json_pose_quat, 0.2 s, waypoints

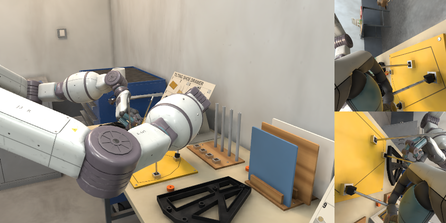R 840 15 115, 57 48 -67, -67 74 -5, 0, tips 24 47 133, 28 66 136, 9 55 79. L 710 125 116, 60 -46 -65, 65 75 7, 0, tips 24 -47 133, 28 -66 136, 9 -56 78. Base. Camera 330 -981 547, 40 87 -30, 91 -42 -1
{"right": {"position": [0.840, 0.015, 0.115], "rotation": [0.388, -0.339, 0.848, 0.126], "gripper": 0.000, "thumb": [0.024, 0.047, 0.133], "index": [0.028, 0.066, 0.136], "middle": [0.009, 0.055, 0.079]}, "left": {"position": [0.710, 0.125, 0.116], "rotation": [0.399, 0.331, 0.847, -0.117], "gripper": 0.000, "thumb": [0.024, -0.047, 0.133], "index": [0.028, -0.066, 0.136], "middle": [0.009, -0.056, 0.078]}, "base": [0.000, 0.000, 0.000]}

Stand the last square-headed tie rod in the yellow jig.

{"right": {"position": [0.831, 0.015, 0.118], "rotation": [0.431, -0.345, 0.825, 0.119], "thumb": [0.025, 0.053, 0.131], "index": [0.028, 0.060, 0.132]}, "left": {"position": [0.702, 0.124, 0.117], "rotation": [0.439, 0.341, 0.824, -0.110], "thumb": [0.025, -0.053, 0.130], "index": [0.029, -0.060, 0.132]}}
